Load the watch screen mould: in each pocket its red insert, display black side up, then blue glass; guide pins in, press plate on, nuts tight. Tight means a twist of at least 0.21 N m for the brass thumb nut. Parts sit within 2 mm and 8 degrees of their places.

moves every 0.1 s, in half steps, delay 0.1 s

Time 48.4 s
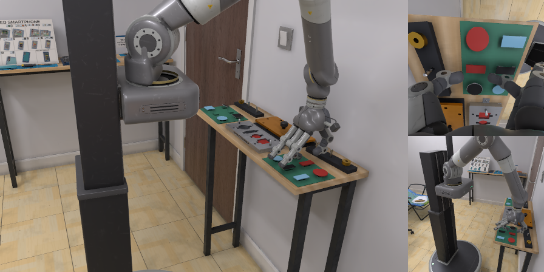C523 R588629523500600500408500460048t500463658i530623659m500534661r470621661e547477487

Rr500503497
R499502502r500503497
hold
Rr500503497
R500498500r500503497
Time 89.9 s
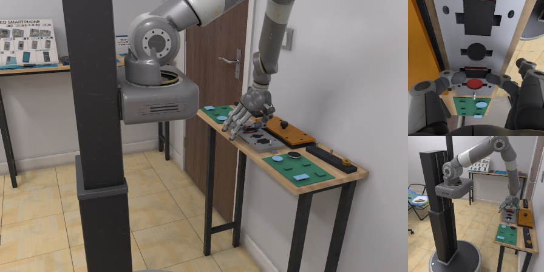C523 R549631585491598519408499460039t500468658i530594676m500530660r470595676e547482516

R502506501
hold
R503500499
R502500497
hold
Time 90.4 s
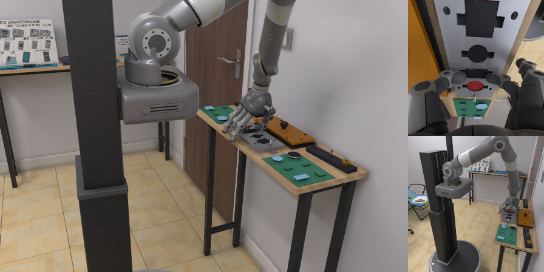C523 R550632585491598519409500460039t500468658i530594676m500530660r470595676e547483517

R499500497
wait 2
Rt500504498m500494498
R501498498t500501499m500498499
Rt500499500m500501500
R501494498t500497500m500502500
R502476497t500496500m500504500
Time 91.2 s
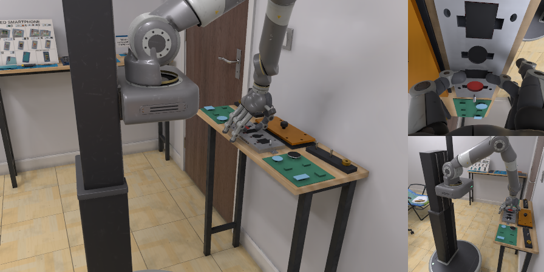C523 R550632584491598519408500460040t500468658i530594676m500531660r470595676e547483516

R505460491t500496500i500511494r500511494
R524462463497500498500i500517491r500517491
R543474437492500498500i500517491r500517490
R555488421490500497500i500516490r500515490e498484460
R558498416489500496500i500514489r500513490
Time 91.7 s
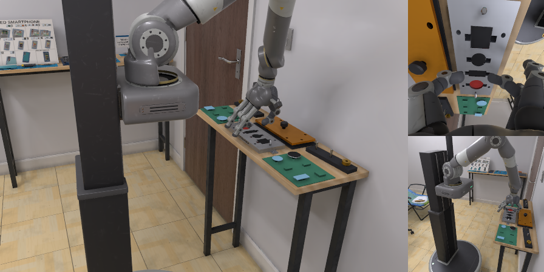C523 R555624577493598516409500460047t500464658i530609669m500534660r470609668e546477508

R556500415489500496500i500511491r500510492
R558500416489502496500i500507494r500507494
R559500414490502494500i500504497r500504497
R558502416490500494500
R552506422490500494500
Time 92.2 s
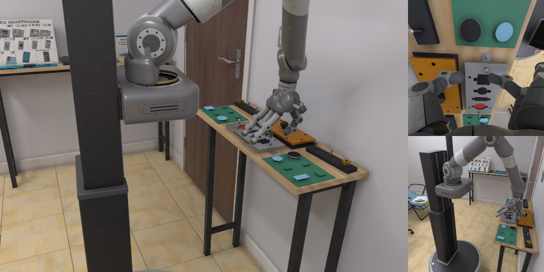C523 R571624553497600506408500460048t500464658i530624657m500534660r470623658e546475497

R546512432491500495500
R529518457
R513522482497500498500
R502518497
R499508502
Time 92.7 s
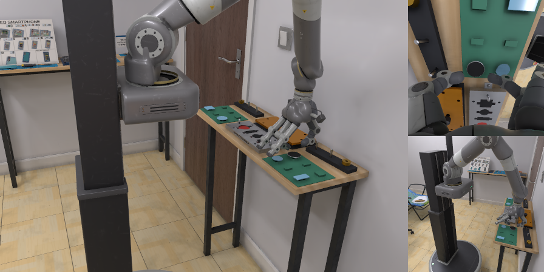C523 R581628537500600501408500460048t500464658i530625657m500534660r470624657e547477493

R500502500
hold
hold
R499500502
hold
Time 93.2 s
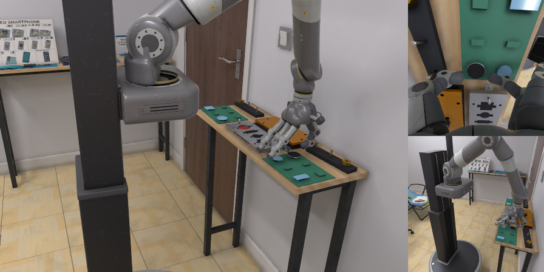C523 R581629538500600500408500460048t500464658i530625657m500534660r470624657e548478494

hold
hold
R499512502
R497524501501502503500
R499526502
R500518500500500500500
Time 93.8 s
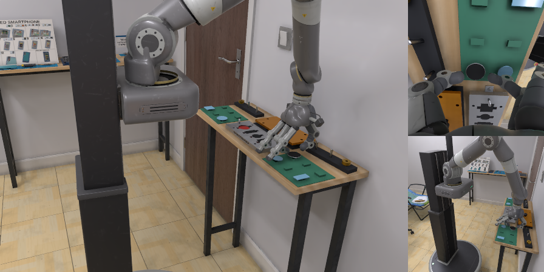C523 R581632538500600500408500460048t500464658i530625657m500534660r470624657e549480495

R500508500
hold
hold
hold
Rt500504500m500495500
hold
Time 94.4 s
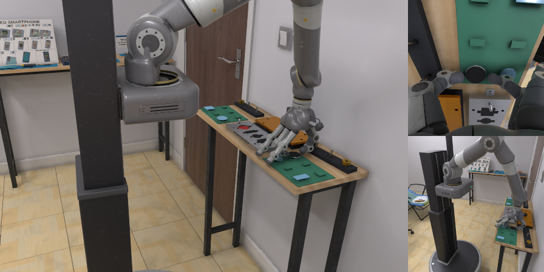C523 R581634538499600500408500460048t500464658i530625657m500534660r470624657e550481495

Rm500495500
Rt500505500m500495500
Rt500502499m500498499
Rt500504499i500498502m500496498r500496503
Rt500505498i500493506m500493497r500493506
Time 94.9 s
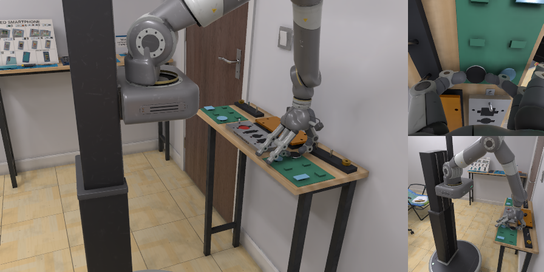C523 R581634538500600500408500460037t500468658i530625657m500529660r470624657e550481495

Ri500491508m500492497r500492506
R500496500i500491507r500492506
R500488500t500506498i500492506r500492506
R498474503i500493505r500492505
R493458508i500497502r500492505
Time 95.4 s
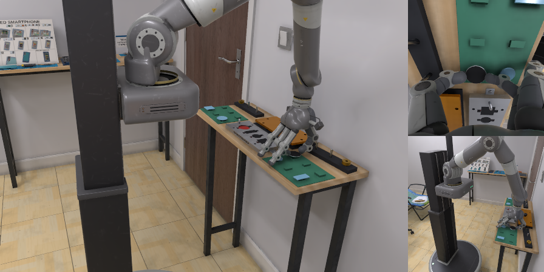C523 R581633538500600500408500460037t500468658i530612668m500529660r470614665e550481495

R481456528r500492505
R463468557503500502500i500501499r500492505
R451482578505500503500r500492505
R447494585505500503500r500491504
R445500588505500503500
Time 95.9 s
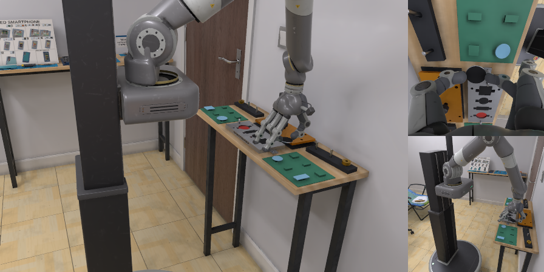C523 R574624549499600502408500460037t500469659i530604673m500529660r470602673e545474499

R445500588505500503500r500495502
R445500588505500503500
R446500586505500503500
R445500588505500503500
R443500587507498504500
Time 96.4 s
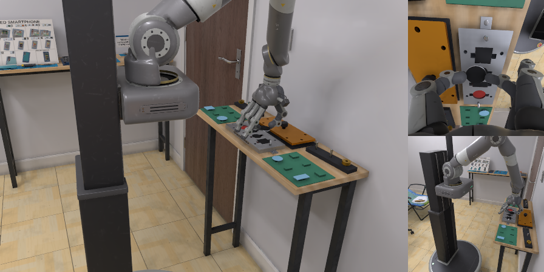C523 R558624574496600507408499461037t500469659i530603673m500529660r470595676e543476513

R448506583
R454518572506500501500
R466526554
R482526527
R496518507502500501500
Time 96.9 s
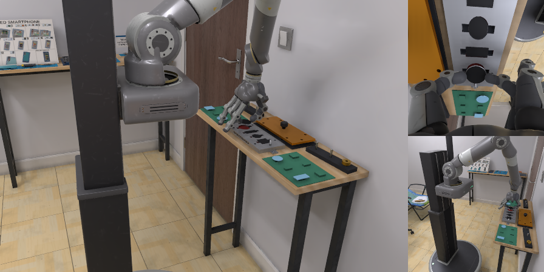C523 R545628595494599511408499460037t500469659i530603673m500529660r470595676e541481528

R500510500
R501504498
R500502500
R500502500
hold
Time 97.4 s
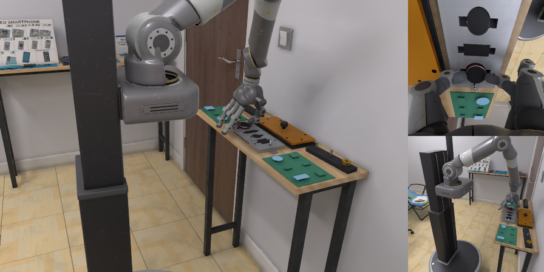C523 R544631596494599512408499460037t500469659i530603673m500529660r470595676e542483529

hold
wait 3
R500504500
R502508501
R502508501
R500506500
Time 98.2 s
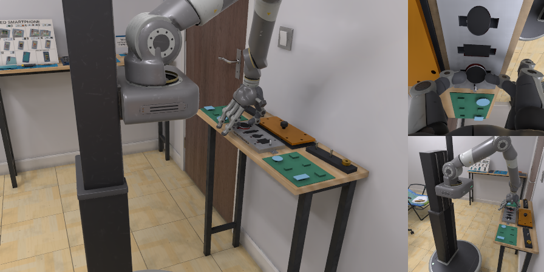C523 R544632596494599512408499460037t500469659i530603673m500529660r470595676e542484530

R499502497
R502500497
R502500497
R502500497
hold
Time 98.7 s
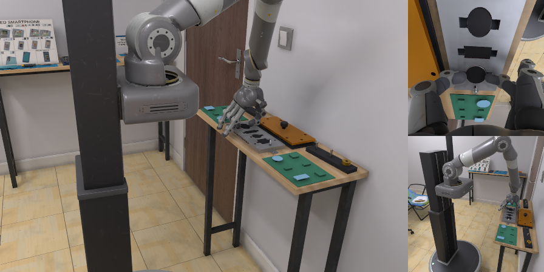C523 R545632596494599512408499460037t500469659i530603673m500529660r470595676e543484530

hold
Rt500504498i500504498m500494499
R498498499t500501499i500501499m500498499
R498496499t500499500i500499500m500501500
R500492500t500497500i500499501m500502500
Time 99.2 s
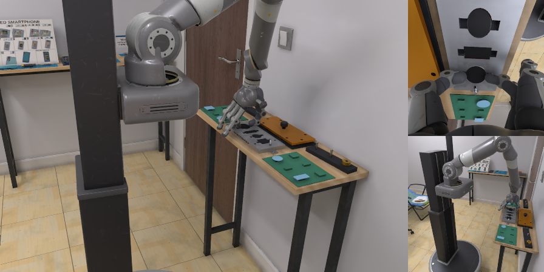C523 R545632596494599512408499460037t500469658i530604673m500529660r470595676e543484530

R499476502t500496500m500504500
R495462509t500495500i500505497m500505500r500507497
R478464538498500499500i500512491r500516492
R462474570495500497500i500511492r500517491
R451488589495502497500i500512491r500516490
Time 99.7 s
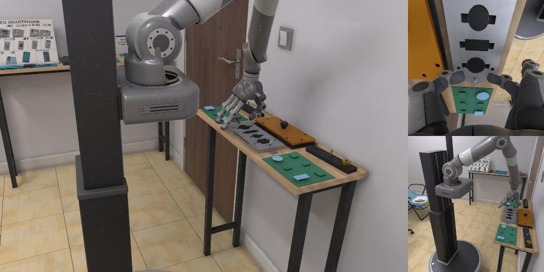C523 R543625599494599512408499460046t500464658i530607671m500533660r470601673e540480530

R449496593495502497500i500512491r500514489
R448500590495500497500r500512490
R450500591495500497500i500506495
R449500593495502497500r500505496
R449500593495502497500
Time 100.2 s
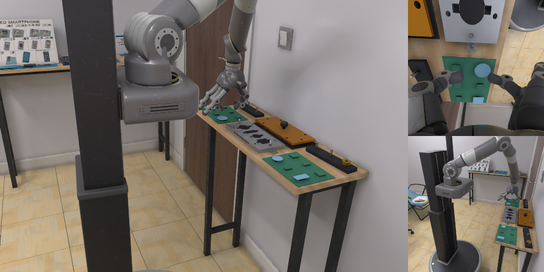C523 R529624624497600506408499461048t500463658i530623659m500534660r470622659e530486549

R447500592495500497500i500501499
R448500590498500496500
R452506583498500496500
R460514574497500498500
R476520546
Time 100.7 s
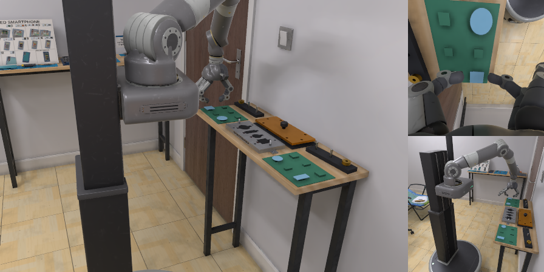C523 R515624649499600501408500462048t500463658i530624657m500534660r470625657e517498568

R490522517
R499514502
R500506500
R500504500
hold
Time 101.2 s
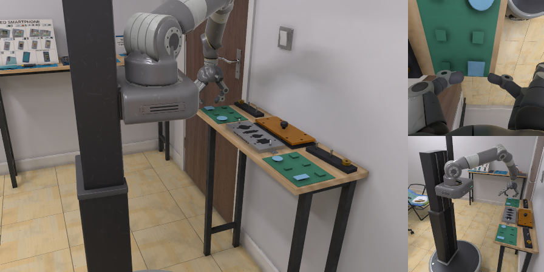C523 R511629655500600500408500462048t500463658i530625657m500534660r470625657e513505573

hold
hold
hold
hold
hold
R500512500501502498500t500501500m500498499
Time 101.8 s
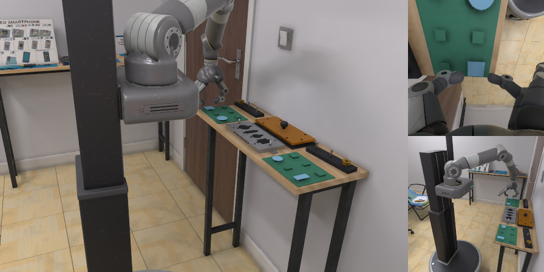C523 R511629655500600500408500462048t500463658i530625657m500534660r470625657e513505573

R498524499t500505499i500496503m500492497r500495504
R498524499t500502500i500499500m500496499r500499501
R501516498t500506498i500495504m500491497r500495504
R501508498t500499500i500503498m500503502r500503498
Rt500499500
